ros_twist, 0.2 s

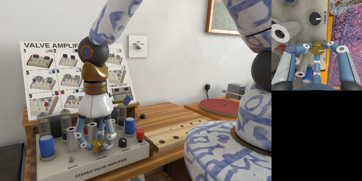R 341 333 887, 1 0 -100, -83 56 0, 29, tips 0 -20 145, 20 13 146, -19 13 146. Base. Camera -84 456 1151, 84 -48 -25, -49 -87 1

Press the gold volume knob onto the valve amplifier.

twist: {linear: {x: -0.001, y: -0.001, z: -0.029}, angular: {x: 0.00, y: 0.00, z: 0.00}}
gripper: {position: 0.014}
thumb: {thumb_x: 0.000, thumb_y: 0.000, thumb_z: 0.000}
index: {index_x: 0.000, index_y: 0.000, index_z: 0.000}
middle: {middle_x: 0.000, middle_y: 0.000, middle_z: 0.000}
cmd_vel: {linear: {x: 0.000, y: 0.000}, angular: {z: 0.00}}
